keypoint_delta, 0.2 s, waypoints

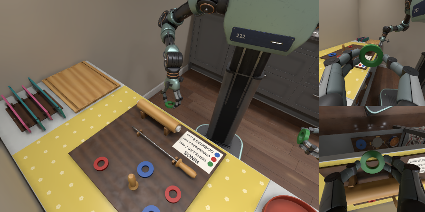R 55 702 703, -5 96 -27, 73 -15 -66, 50, tips 0 -33 145, 12 33 146, -12 34 146. L 502 538 367, -90 0 44, 44 -1 90, 50, tips 0 33 145, 12 -34 146, -12 -34 146. Base. Camera 767, 0 72 70, 100 1 0

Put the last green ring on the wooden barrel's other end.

R501500499510498491489502510t500517496i500487498m500485497 L501500499493501487507501514t500484496i500514497m500514497 B502480488
